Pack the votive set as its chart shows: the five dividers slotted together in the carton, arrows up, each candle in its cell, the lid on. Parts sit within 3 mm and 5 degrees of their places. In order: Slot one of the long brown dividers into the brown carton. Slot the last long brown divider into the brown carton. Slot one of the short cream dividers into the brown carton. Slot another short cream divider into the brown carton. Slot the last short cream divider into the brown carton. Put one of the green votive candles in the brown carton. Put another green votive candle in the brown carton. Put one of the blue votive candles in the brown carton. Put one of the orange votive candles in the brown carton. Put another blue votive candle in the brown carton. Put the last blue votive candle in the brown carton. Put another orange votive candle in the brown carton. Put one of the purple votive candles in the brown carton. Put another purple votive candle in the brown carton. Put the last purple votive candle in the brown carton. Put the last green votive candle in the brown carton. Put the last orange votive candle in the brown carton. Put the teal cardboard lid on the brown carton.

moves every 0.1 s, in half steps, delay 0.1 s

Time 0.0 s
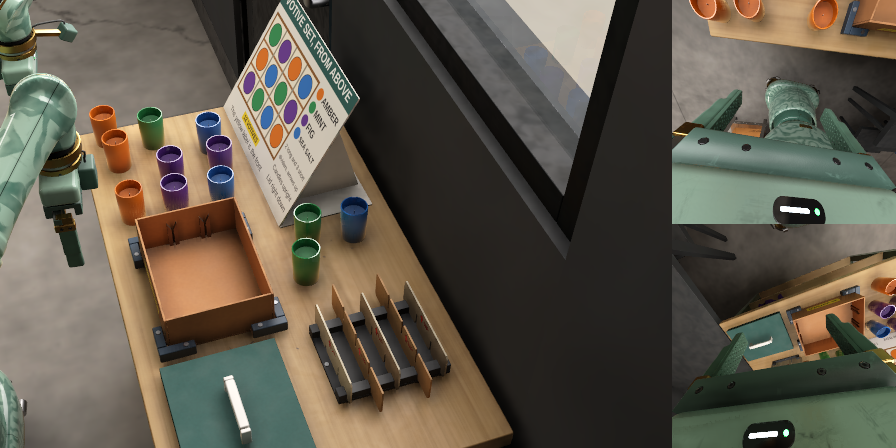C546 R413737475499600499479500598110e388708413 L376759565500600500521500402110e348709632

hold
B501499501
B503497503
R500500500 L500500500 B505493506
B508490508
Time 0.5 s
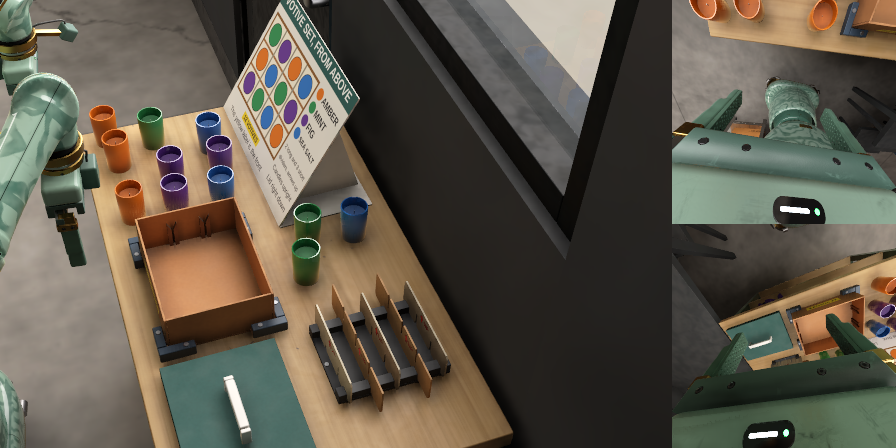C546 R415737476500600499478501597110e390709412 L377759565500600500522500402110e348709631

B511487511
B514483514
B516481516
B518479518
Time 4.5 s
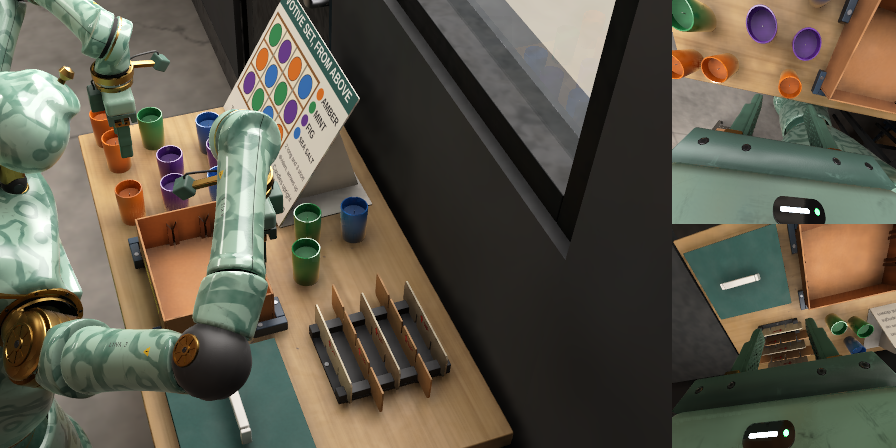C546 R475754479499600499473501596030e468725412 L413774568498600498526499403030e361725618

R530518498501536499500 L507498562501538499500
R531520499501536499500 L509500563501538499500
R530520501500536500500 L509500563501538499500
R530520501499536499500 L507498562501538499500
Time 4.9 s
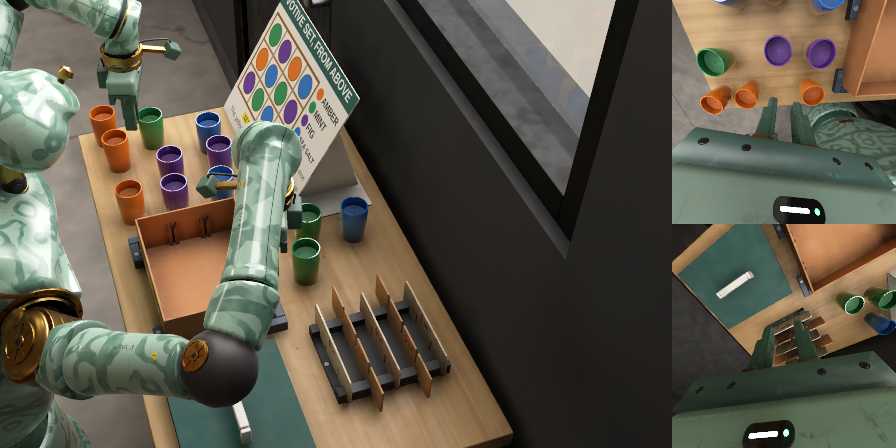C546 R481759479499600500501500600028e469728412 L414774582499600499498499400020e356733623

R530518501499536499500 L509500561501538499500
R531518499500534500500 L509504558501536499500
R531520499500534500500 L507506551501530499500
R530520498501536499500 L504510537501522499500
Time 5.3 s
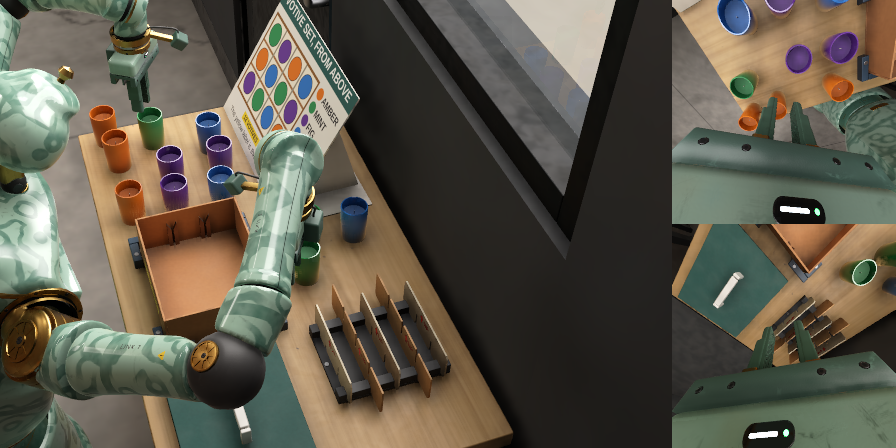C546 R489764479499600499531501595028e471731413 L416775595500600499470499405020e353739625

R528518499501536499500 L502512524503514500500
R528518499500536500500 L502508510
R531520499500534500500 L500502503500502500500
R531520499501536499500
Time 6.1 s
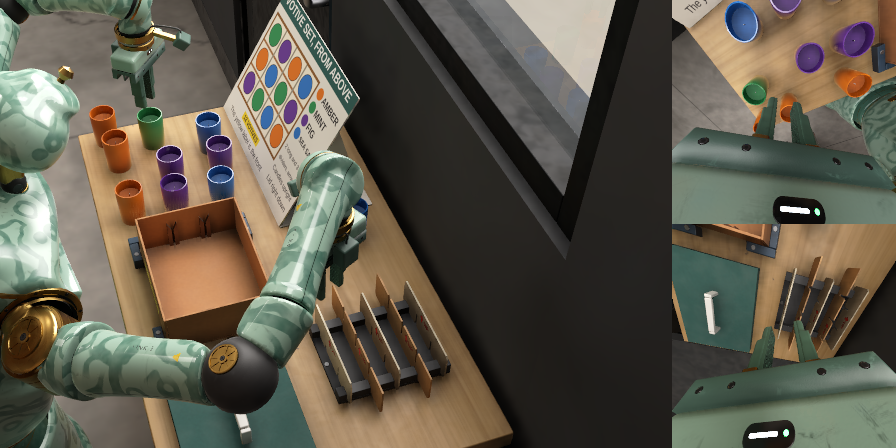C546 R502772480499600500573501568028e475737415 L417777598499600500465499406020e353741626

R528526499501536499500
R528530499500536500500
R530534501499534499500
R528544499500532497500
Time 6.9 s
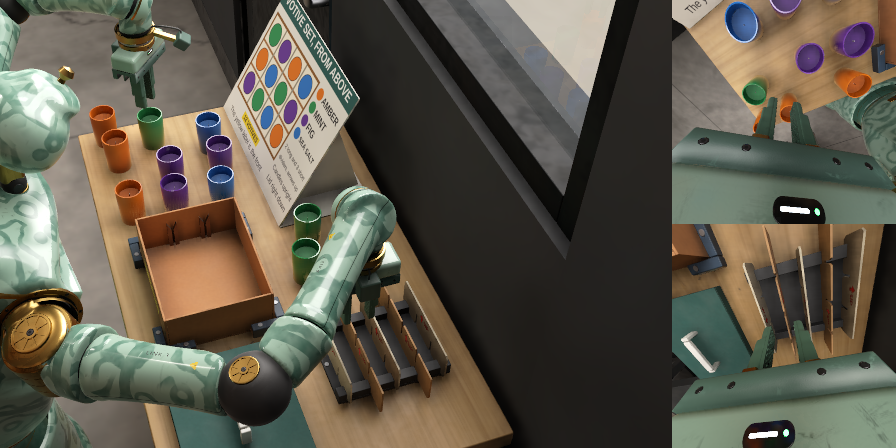C546 R512789480499600500595501533028e479746417 L417777598499600500465499406020e353741626

R499504499501500499500
hold
hold
hold
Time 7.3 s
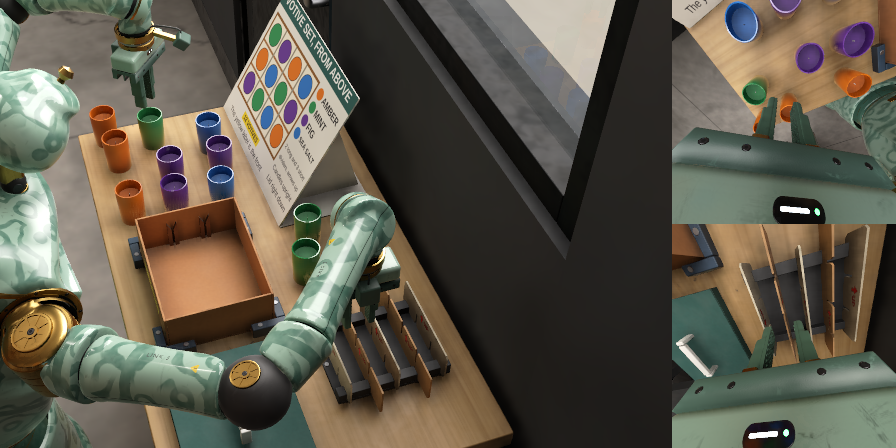C546 R512790480500600500595500533028e478747416 L417777597499600500465499406020e353741626

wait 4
L499498499
hold
L499498499
hold
hold
R499524501
R499550504499500501500
R500560503
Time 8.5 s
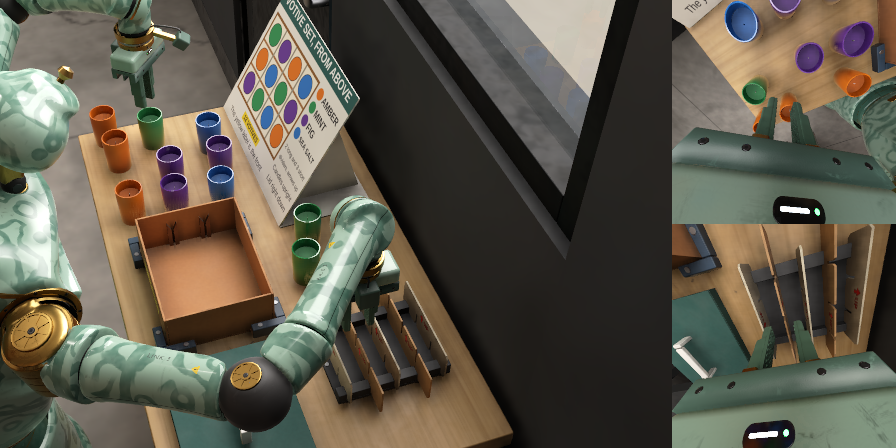C546 R512797481499600499595501533028e479750417 L417777597499600500465499406020e353741626

R499554501500498500500
R497542500
R499530499
R499514499
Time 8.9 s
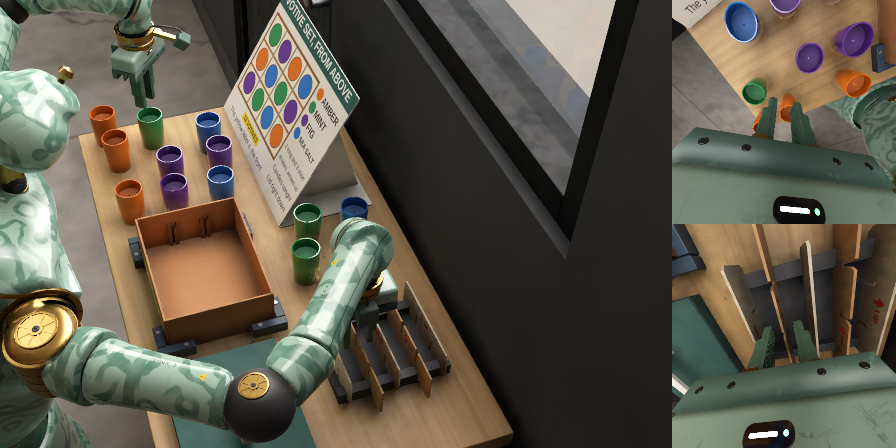C546 R512805481499600500594501533028e480755416 L417777597499600500465499406020e353741626

R499502499
R499498499
R499498499500500500472
hold
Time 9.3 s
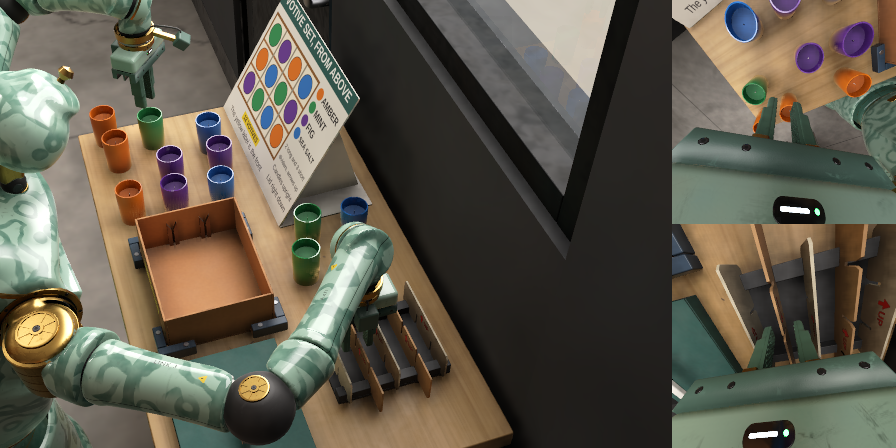C546 R512805481499600500594501533013e479755416 L417777597499600500465499406020e353741626

hold
hold
hold
hold
R500464500
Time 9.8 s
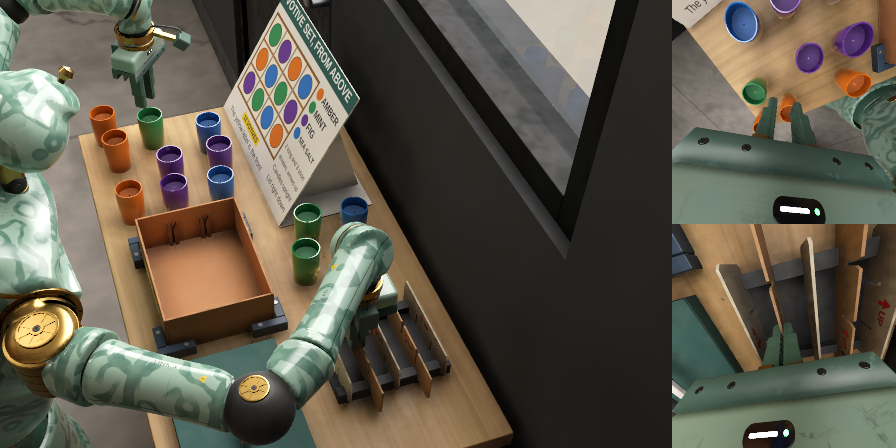C546 R512805481499600500594501533002e479755416 L417777597499600500465499406020e353741626

R499428501
R493406502
R483404506
R458422521
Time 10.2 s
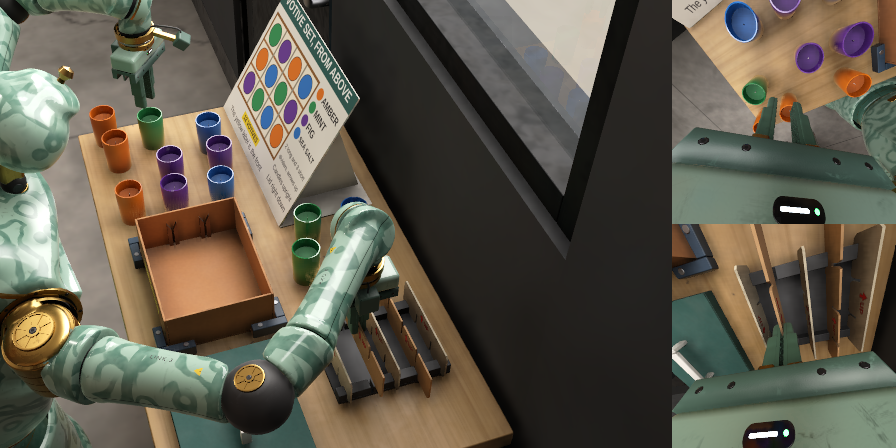C546 R511790481499600500594501533002e478746417 L417777597499600500465499406020e353741626

R433446536
R415472543
R406490546501500501500
R405496548
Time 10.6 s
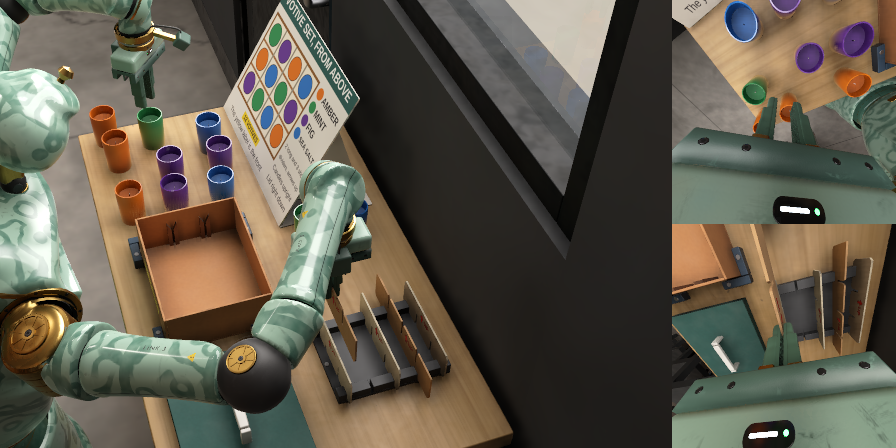C546 R496780488500600499594500533002e479742421 L416777597499600500465499406020e353741626

R404498549
R405500548
R404500549501500501500e514510552
R404500549e514512560
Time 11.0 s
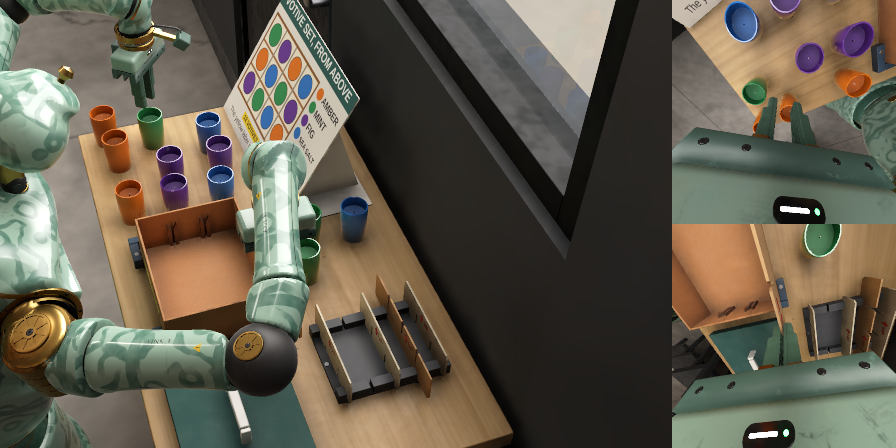C546 R476780498500600499594500533002e481743430 L417777597499600500465499406020e353741626

R404500549
R405500548
R405500548
R411506545
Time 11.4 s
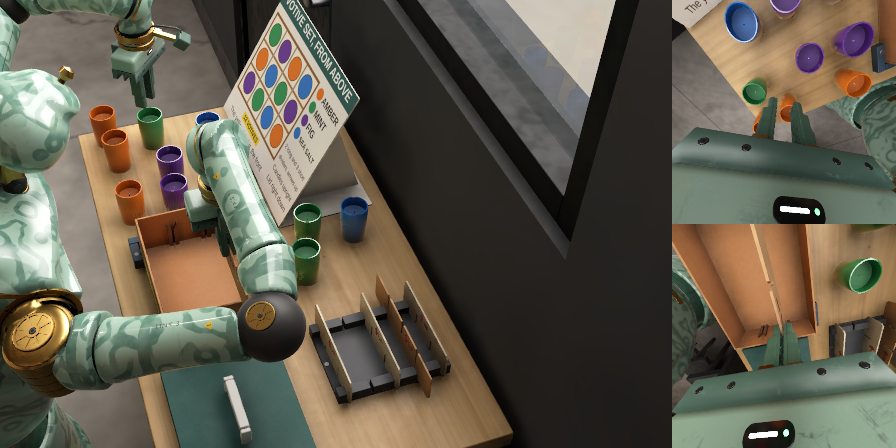C546 R453780509500600499594500533002e482743446 L417777597499600500465499406020e353741626

R422512539
R445518525
R469522515
R486516506
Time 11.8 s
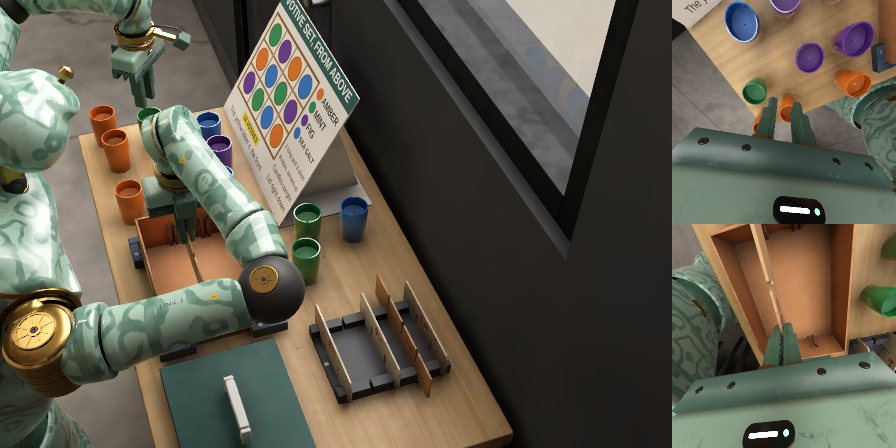C546 R441783515500600499594500533002e482746458 L416777598499600500465499406020e353741626

hold
R500500500503500500500
R500498500
R499498499500500500500
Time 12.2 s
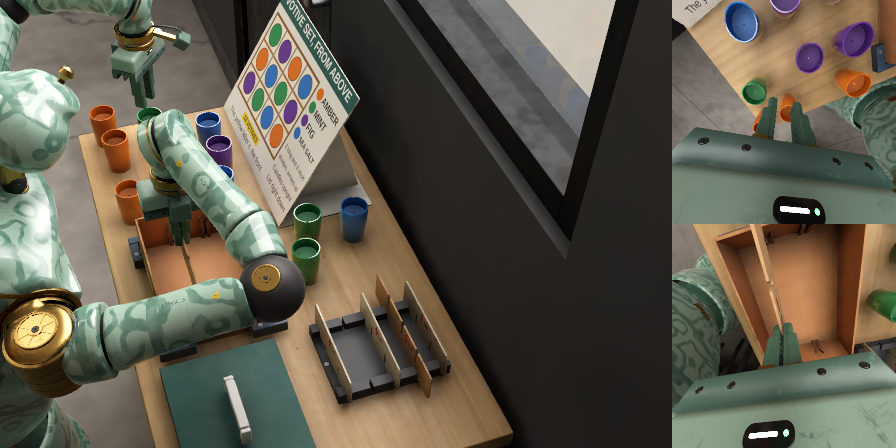C546 R440785515500600500594500533002e482747458 L416777597499600500465499406020e353741626

hold
hold
R498514496
R500530492499500499500
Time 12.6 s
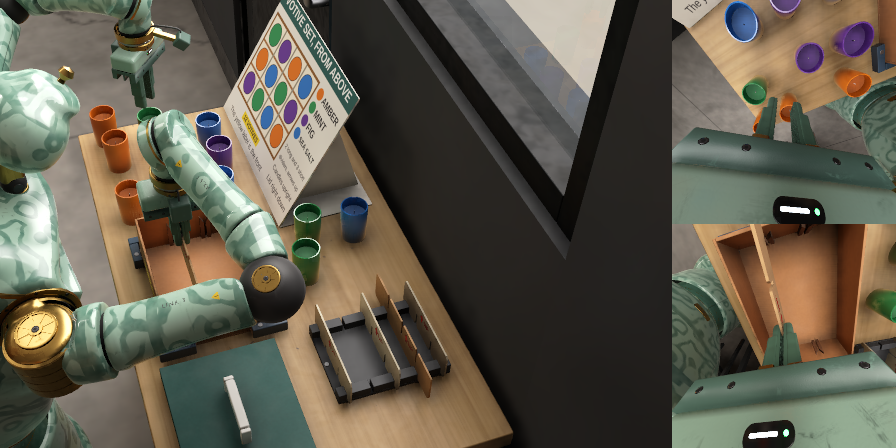C546 R440785515500600500594500533002e482747458 L416777597499600500465499406020e353741626

R501542493
R500548497
R499548499
R499544499
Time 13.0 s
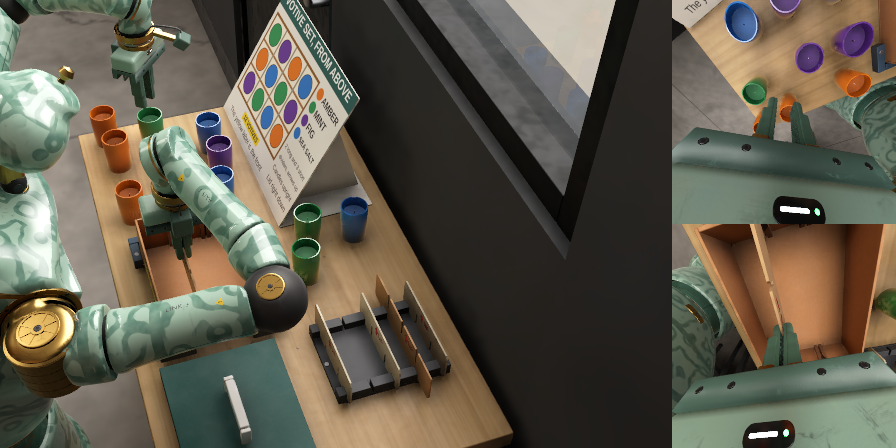C546 R440796514500600499594500533002e483753457 L417777597499600499465499406020e353741626

R499540499
R499536499
R500532500e501528501
R499528499 Le496494499
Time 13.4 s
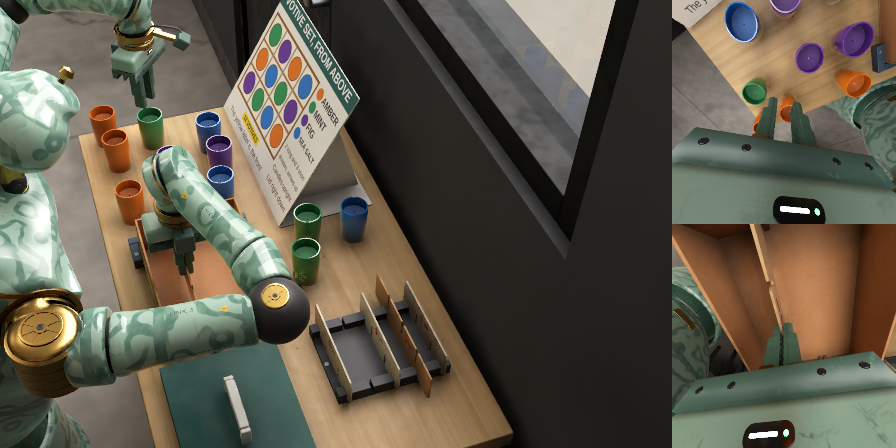C546 R440803514500600499594500533002e484759457 L417777597499600500465499406020e353741626

R499518499
R499506499500500500514
R500504500
hold
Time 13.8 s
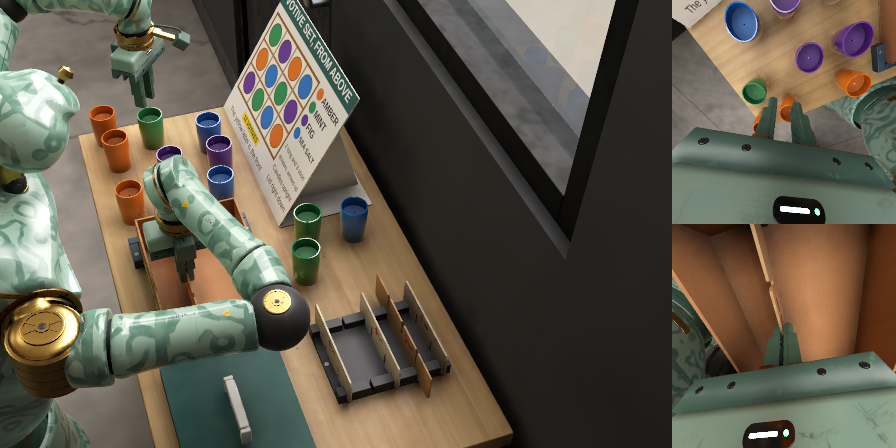C546 R440806514500600499594500533016e484761457 L416777597499600500465499406020e352740625

hold
hold
hold
hold
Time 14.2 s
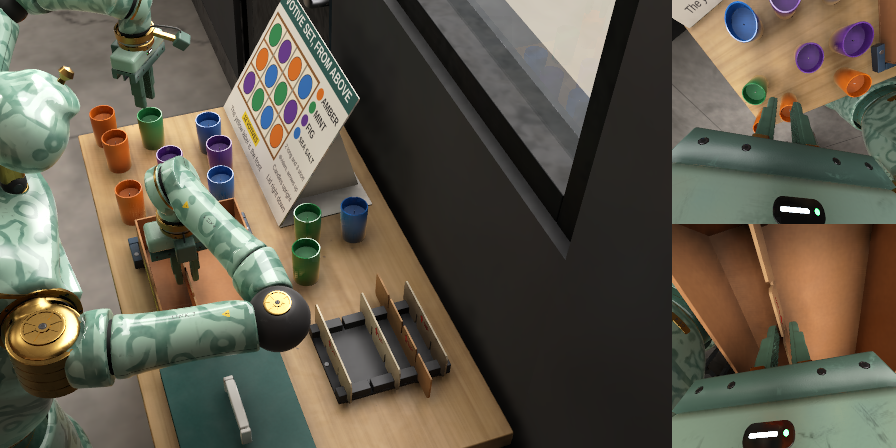C546 R440807514500600499594501533016e484761457 L417777597499600500465499406020e352740625

R499464499
R501428499
R510410496
R527412489
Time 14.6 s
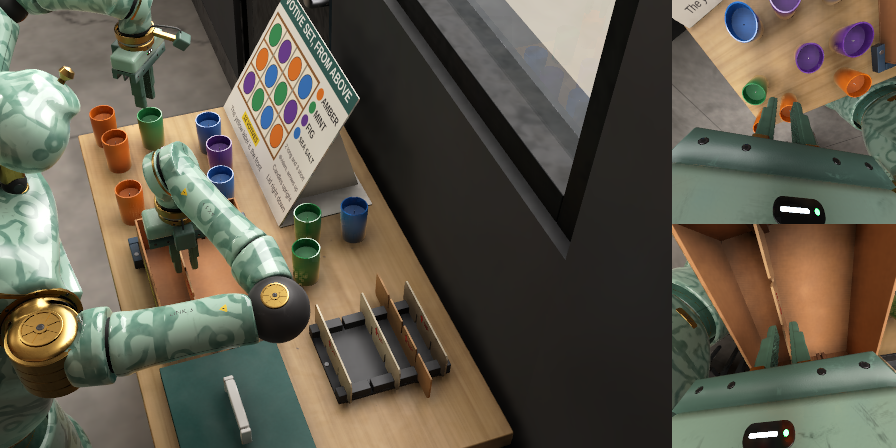C546 R441794514500600499594500533016e483753456 L416777597499600500465499406020e352740625

R556434482
R581462472500500500512
R597484468
R601496466
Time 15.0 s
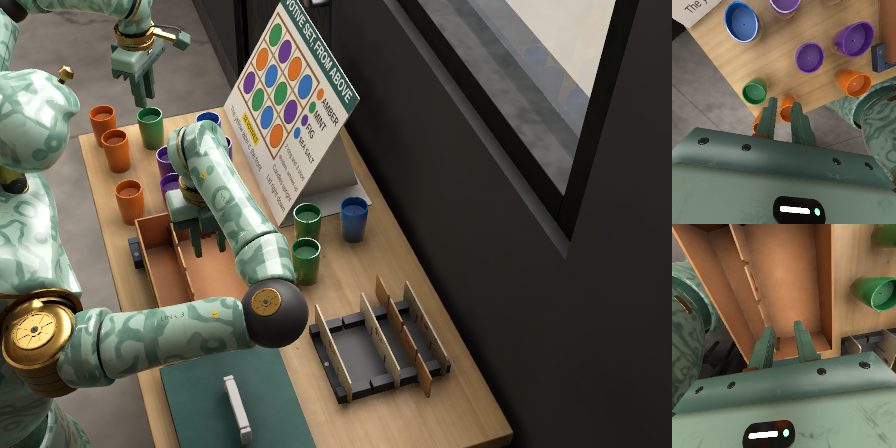C546 R460785508499600500594501533028e483746443 L417777597499600500465499406020e352740625

R600500468
R598500466
R600500465
R601502466
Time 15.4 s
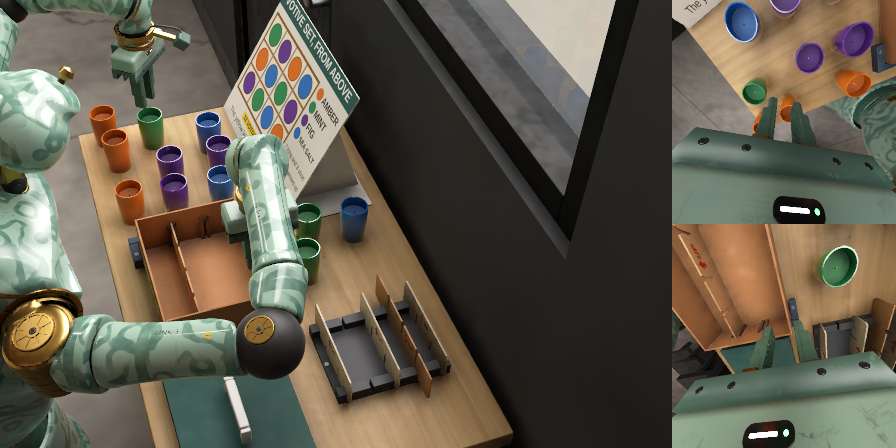C546 R482785502499600500594501533028e482744431 L417777597499600500465499406020e352740625

R600502468
R600502468
R600502465
R600502465
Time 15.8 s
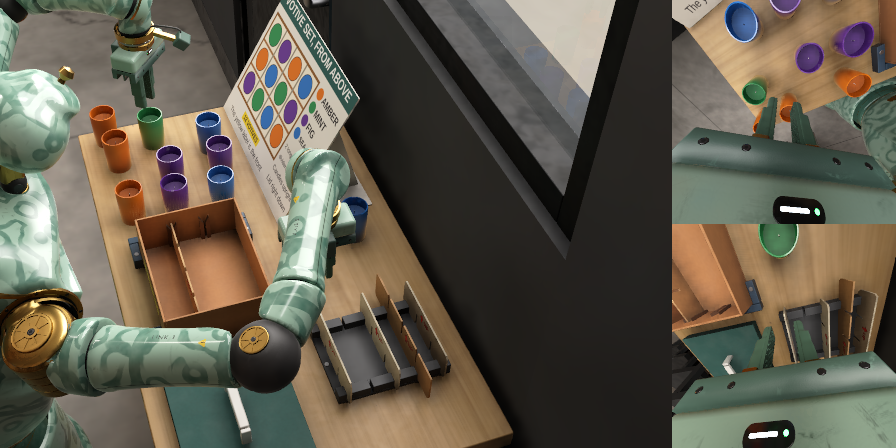C546 R501785496499600500594501533028e481744427 L417777597499600500465499406020e352740625

R600500468
R598502469499502499500
R590506469
R579508473
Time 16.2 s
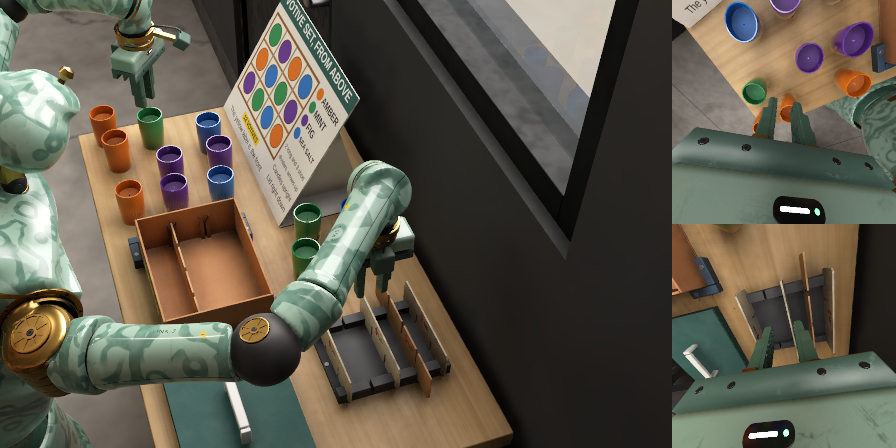C546 R522785490498600501595502532028e481743431 L417777597499600500465499406020e352740625

R557514480
R535518489
R515514495
hold
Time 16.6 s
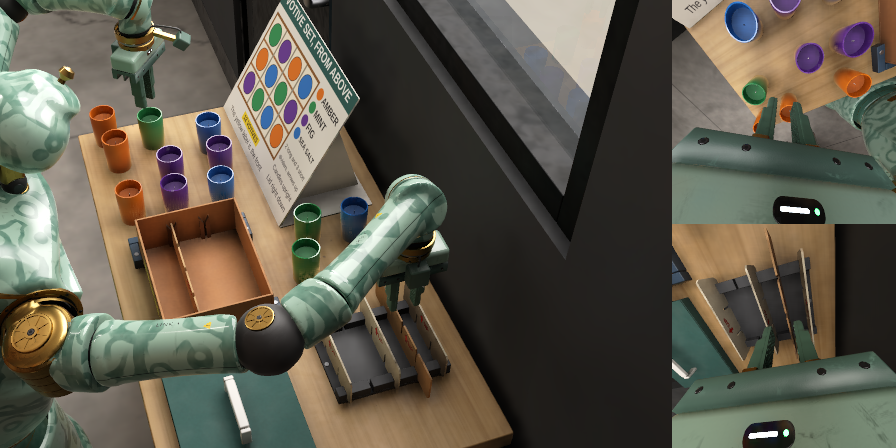C546 R531788487499600500595501532028e482744434 L417777597499600500465499406020e352740625

hold
hold
hold
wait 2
R500528500
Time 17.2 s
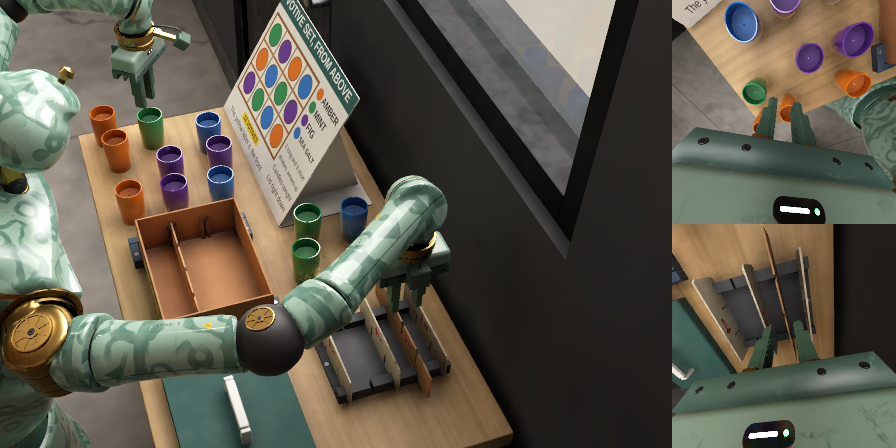C546 R531789487500600500595500532028e482744434 L417777597499600500465499406020e352740625

R501556501499498499500
R501564501
R500556500
R497546500e504534493
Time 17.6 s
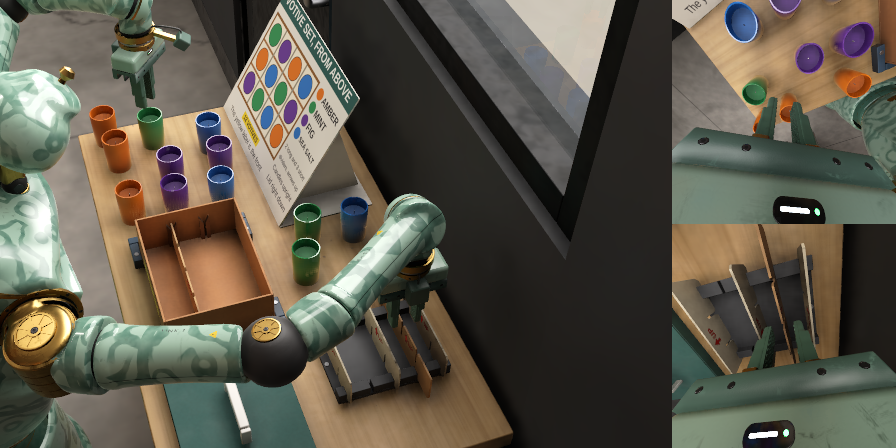C546 R531802487500600500594500533028e483751433 L417777597499600500465499406020e352740625

R499532499
R500518500
hold
R497498500
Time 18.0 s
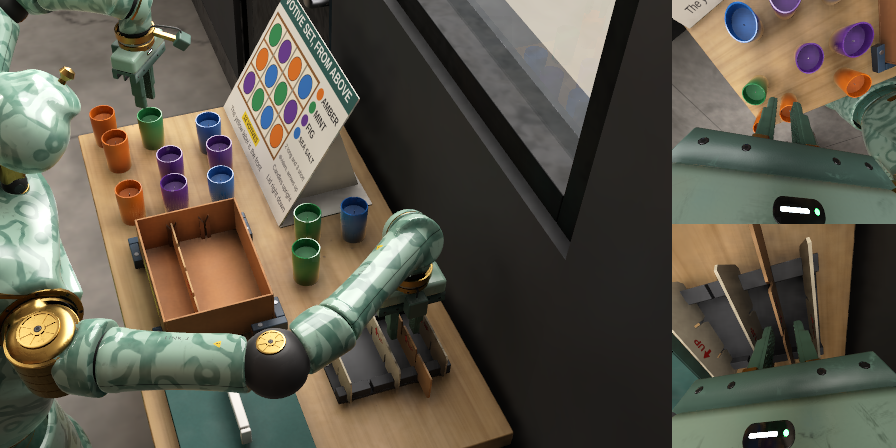C546 R531805488500600500594500533028e484754433 L417777597499600500465499406020e352740625

R499498499500500500472
hold
hold
hold
hold
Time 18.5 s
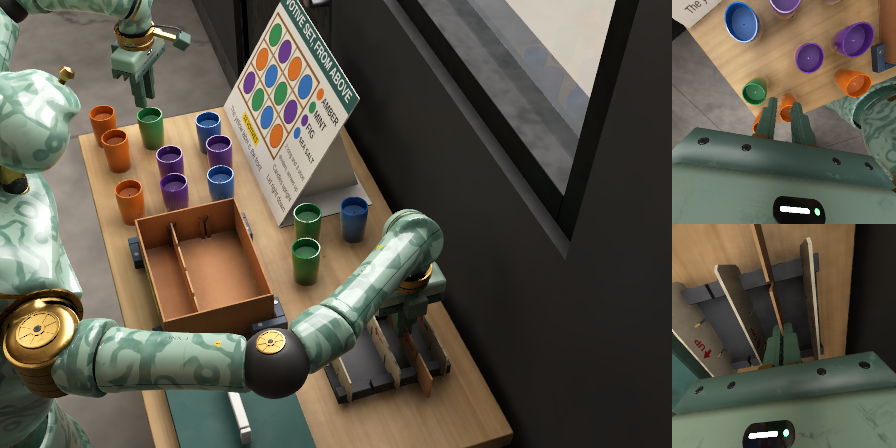C546 R531806488500600500594500533002e484754433 L417777597499600500465499406020e353740625

hold
R497462500
R497424500
R493402502
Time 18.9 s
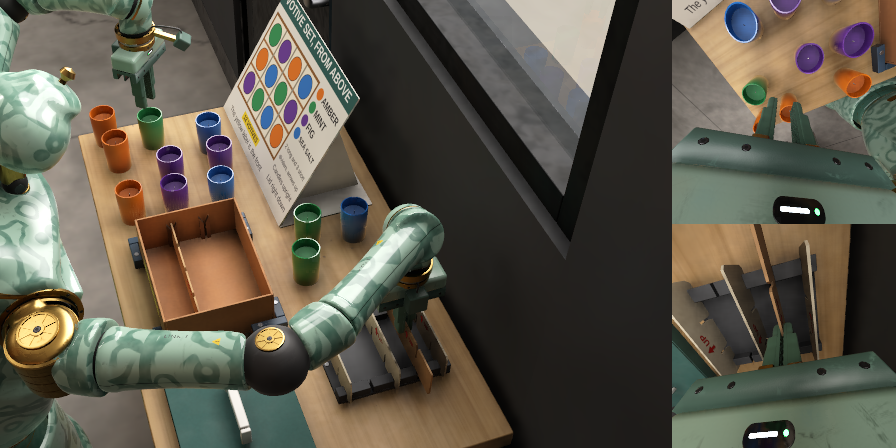C546 R531798488500600500594500533002e483750433 L417777597499600500465499406020e353740625

R482402508
R452422521
R424448533
R409474538
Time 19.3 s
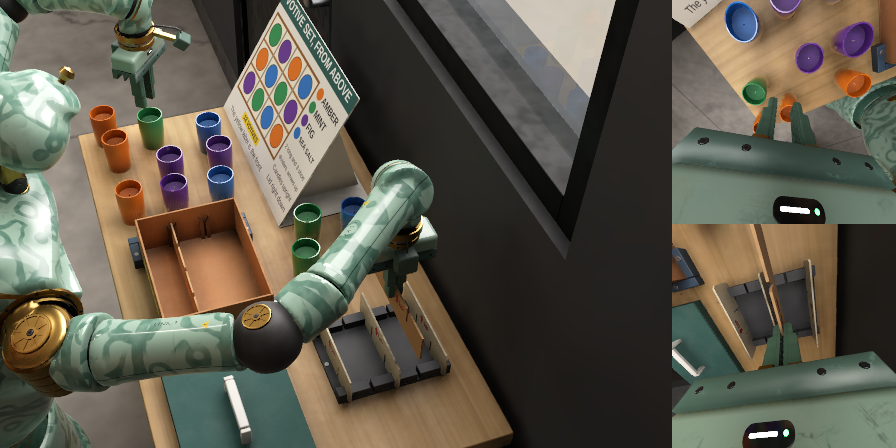C546 R519780493501600499594500533002e481741433 L416777597499600500465499406020e353740625

R402490542501500501500
R399498545
R399500542
R398500544
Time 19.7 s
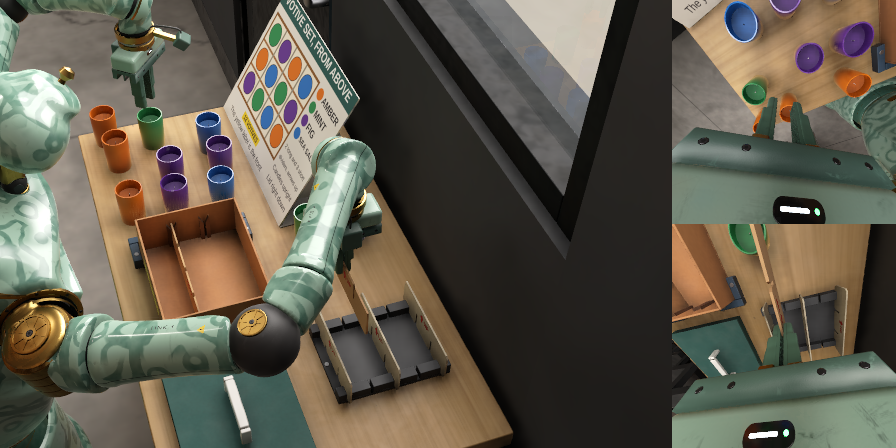C546 R498780501501600499594500533002e481741432 L417777597499600500465499406020e353740625

R398498544
R398498544
R398500544e507512542
R399500545
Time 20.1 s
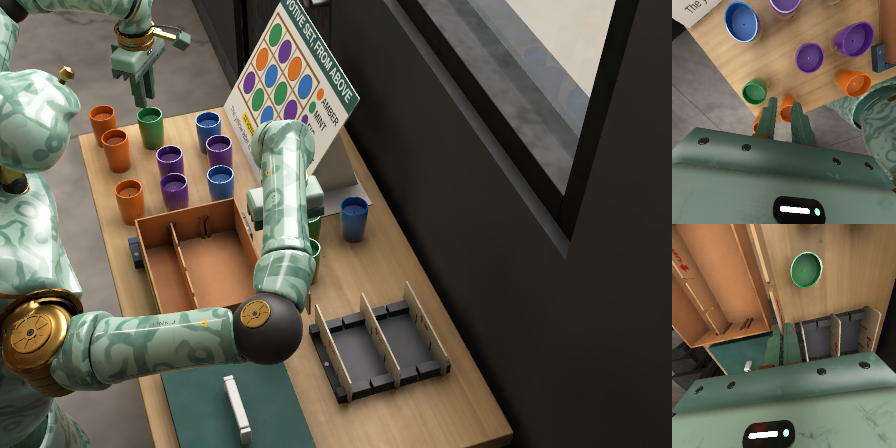C546 R478780509501600499594500533002e482741439 L417777597499600500465499406020e352740625

R399500545
R403506541
R416512536
R440520526
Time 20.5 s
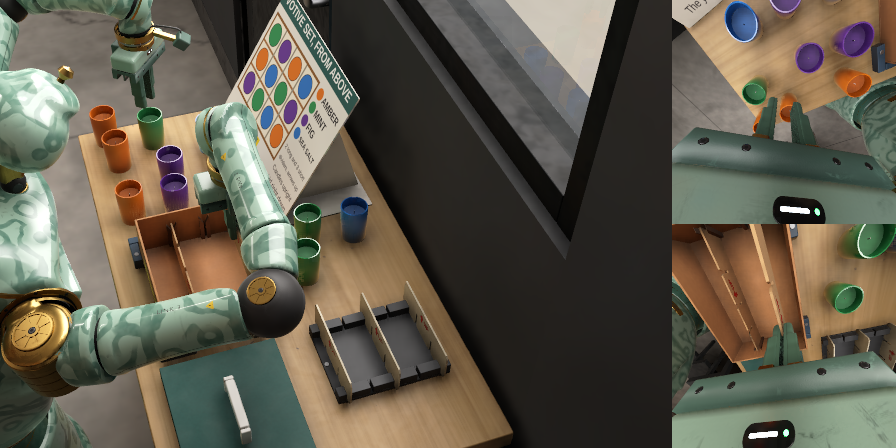C546 R459781517501600499594500533002e482743451 L417777597499600500465499406020e353740625

R466522515
R486516506
hold
hold
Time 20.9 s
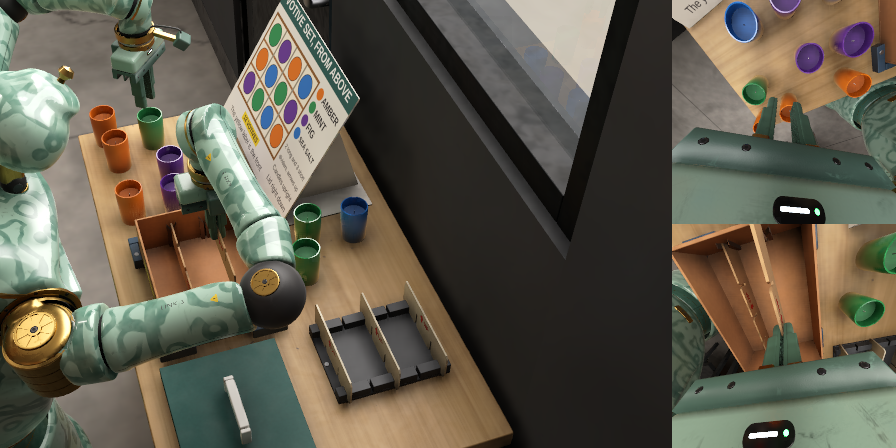C546 R454785519500600499594500533002e482745454 L417777597499600500465499406020e352740625

R499498499
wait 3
R497516500
R496534502
R496544502
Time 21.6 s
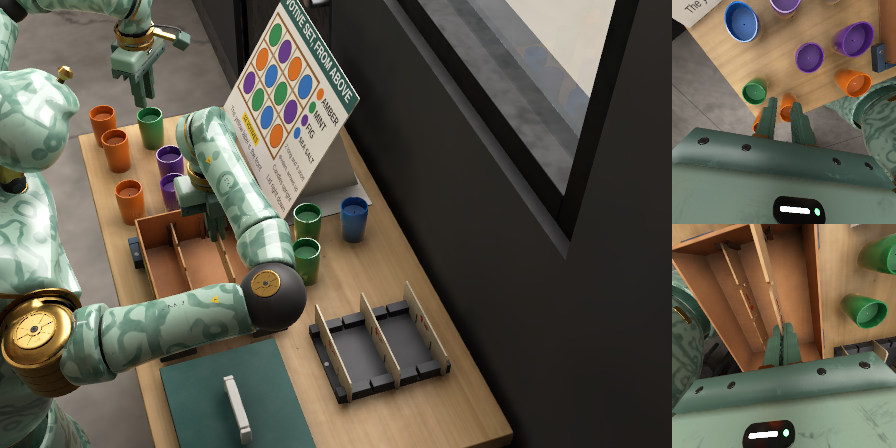C546 R454788520500600499594500533002e483748455 L416777597499600500465499406020e352740625

R497546500
R499546499
R499542499
R500538500
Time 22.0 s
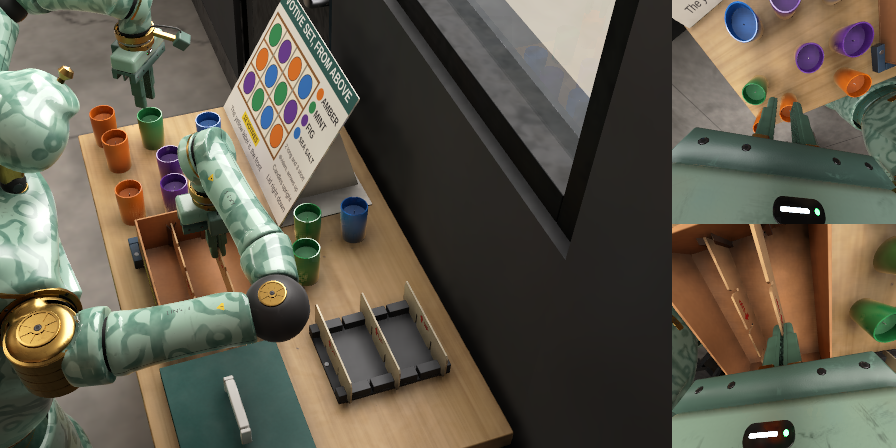C546 R454798520500600499594500533002e484754455 L417777597499600500465499406020e352740625

R499536499
R499532499
R500528500
R500518500
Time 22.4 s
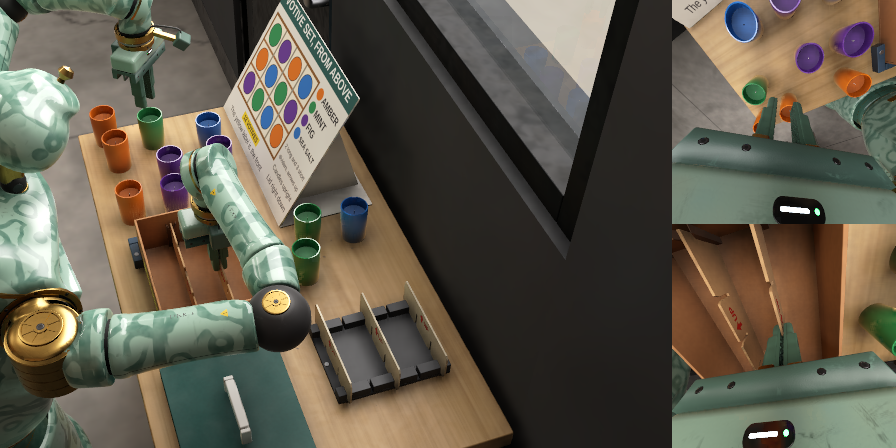C546 R454806520500600499594501533002e484759454 L417777597499600500465499406020e352740625

R499506499500500500514
R499502499
hold
hold
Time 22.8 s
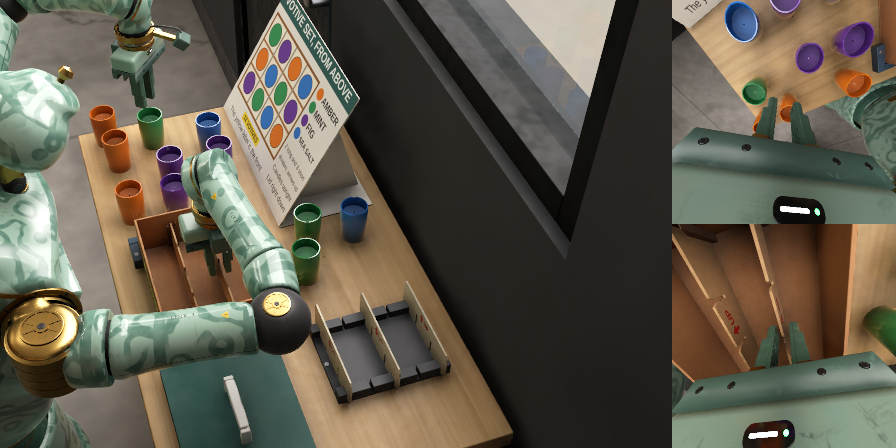C546 R454807520500600499594501533016e484759454 L417777597499600500465499406020e352740625

hold
hold
R500462500e500482500
R501424499e499460499
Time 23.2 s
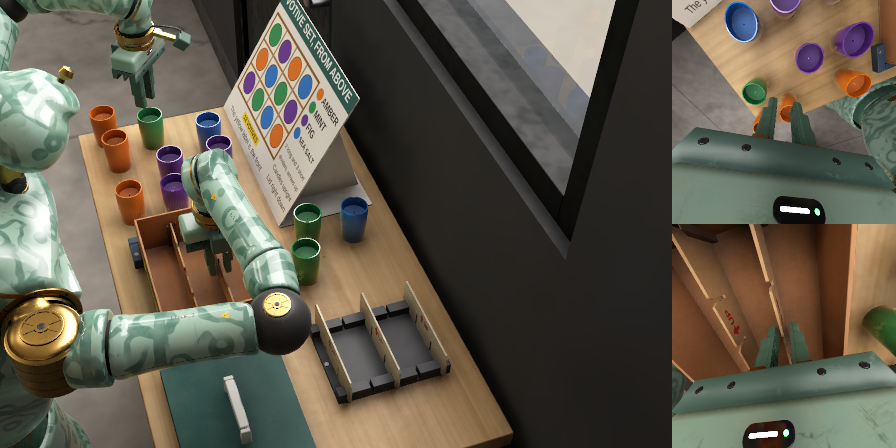C546 R454801520500600499594500533016e484758454 L417777597499600500465499406020e352740625

R511406488e497446486
R525412474
R548438455
R571466437500500500512
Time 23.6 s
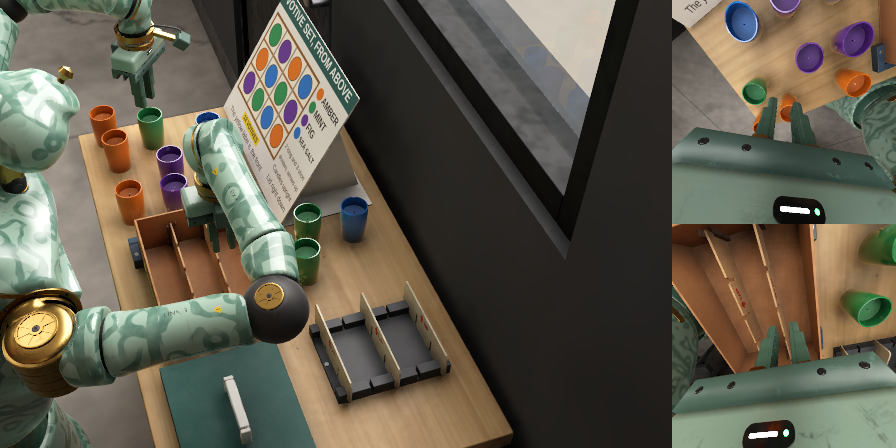C546 R462786513500600499594500533019e483747447 L416777598499600499465499406020e352740625

R580486427
R582496426
R580500427
R582500426499502499500
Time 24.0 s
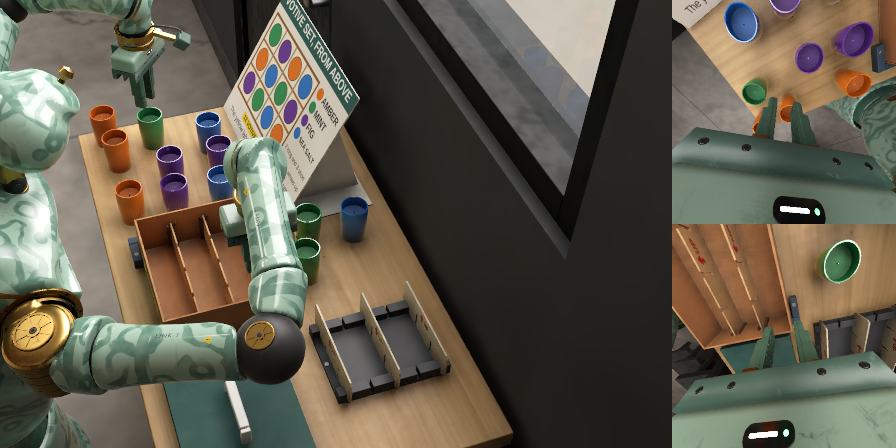C546 R480785497499600500594501533028e482746428 L417777597499600499465499406020e352740625

R583500424
R582502426
R576504432
R566506439
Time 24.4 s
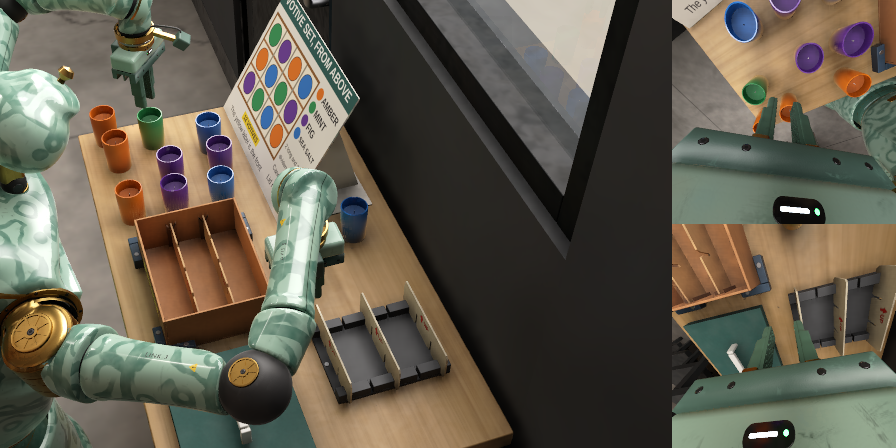C546 R497785482499600500595501533028e478746415 L417777597499600500465499406020e352740625

R548512455
R529518472
R514514488
hold
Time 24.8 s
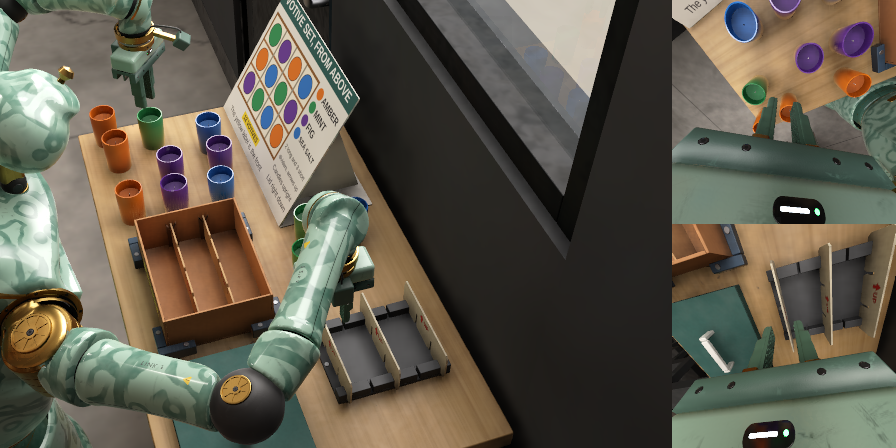C546 R503788478499600500595501533028e476747411 L417777597499600500465499406020e352740625

hold
hold
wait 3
R497528497
R497556497
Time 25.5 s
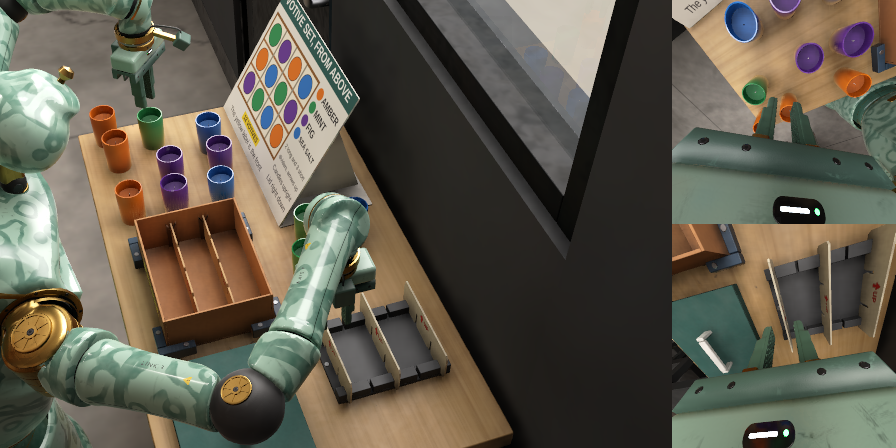C546 R503788478500600500595500533028e476748411 L417777597499600500465499406020e352740625

R497566497
R499558499500498500500
R499546499
R499534499
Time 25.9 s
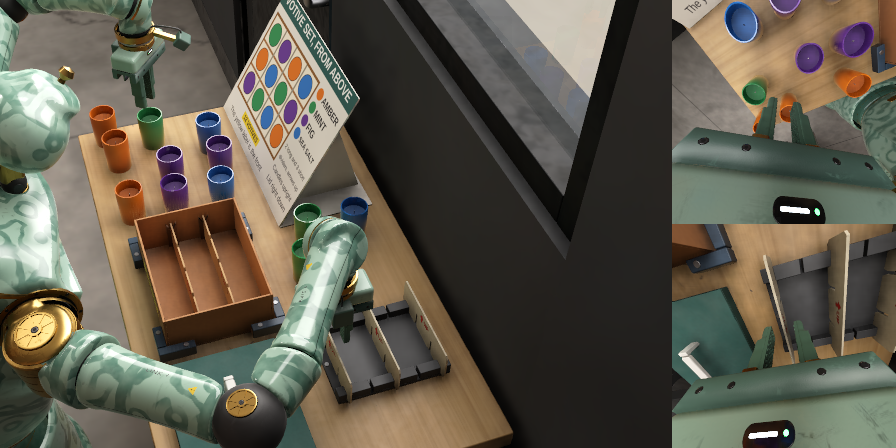C546 R503802477500600500594501533028e477755410 L417777597499600500465499406020e352740625

R499518499
hold
hold
R497498500500500500472
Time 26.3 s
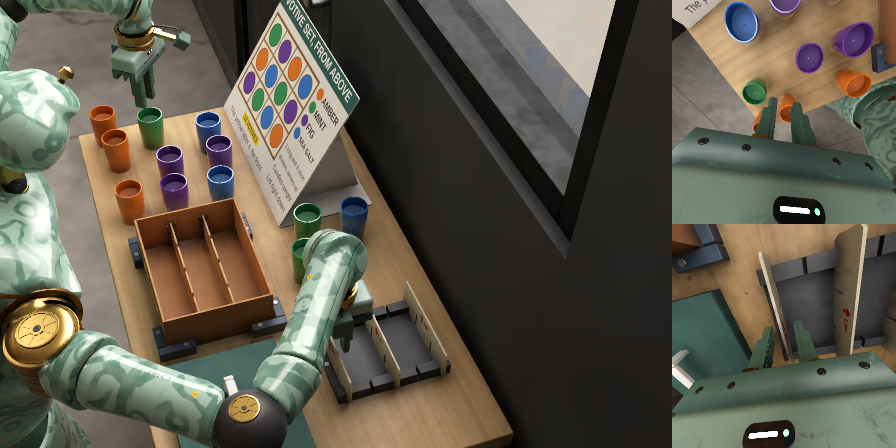C546 R503806477500600500594500533028e477756409 L417777597499600500465499406020e352740625

hold
hold
hold
hold
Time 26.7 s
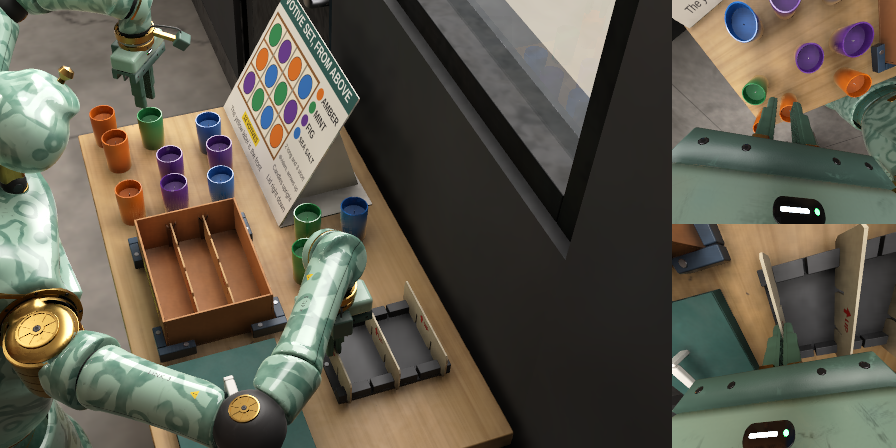C546 R502806477500600500594500533002e477756409 L417777597499600500465499406020e352740625

hold
R499464499
R499426499
R494404503500504500500
R489402509500508500500
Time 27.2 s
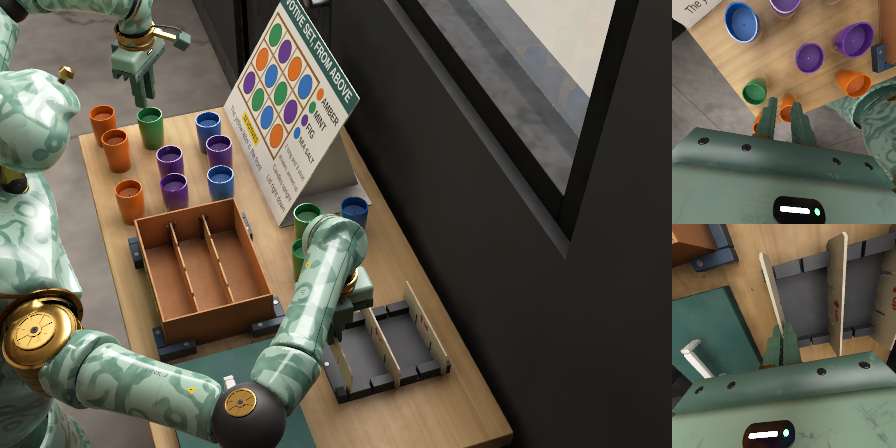C546 R502792477500600500595500532002e476750410 L416777597499600500465499406020e352740625

R474422525500518500500
R459448538500530500500
R452472545500536500500
R452488545500536500500
